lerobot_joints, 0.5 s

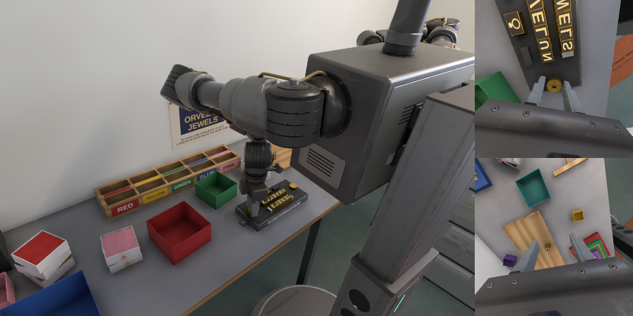R joints 111 69 -119 122 -78 2 -124, 396 -448 192, 0 0 -100, -100 8 0, 60. L joints 83 10 -130 140 -66 -35 106, 260 168 47, 0 0 -100, -95 32 0, 33. Torso joints 793. Base. Camera -267 629 703, 67 -49 -55, -57 -82 4
{"right_j1.pos": 111.4, "right_j2.pos": 68.9, "right_j3.pos": -118.9, "right_j4.pos": 121.9, "right_j5.pos": -78.4, "right_j6.pos": 1.6, "right_j7.pos": -124.1, "right_grip.pos": 55, "left_j1.pos": 83.2, "left_j2.pos": 9.6, "left_j3.pos": -130.2, "left_j4.pos": 139.8, "left_j5.pos": -65.8, "left_j6.pos": -35.3, "left_j7.pos": 106.2, "left_grip.pos": 30, "t1.pos": 793.3, "forward.pos": 0.0, "left.pos": 0.0, "turn_left.pos": 0.0}

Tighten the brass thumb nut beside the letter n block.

{"right_j1.pos": 111.3, "right_j2.pos": 68.9, "right_j3.pos": -119.0, "right_j4.pos": 121.9, "right_j5.pos": -78.4, "right_j6.pos": 1.5, "right_j7.pos": -124.1, "right_grip.pos": 55, "left_j1.pos": 84.5, "left_j2.pos": 8.4, "left_j3.pos": -132.5, "left_j4.pos": 139.7, "left_j5.pos": -63.1, "left_j6.pos": -35.7, "left_j7.pos": 147.2, "left_grip.pos": 19, "t1.pos": 793.6, "forward.pos": 0.1, "left.pos": 0.0, "turn_left.pos": 0.0}
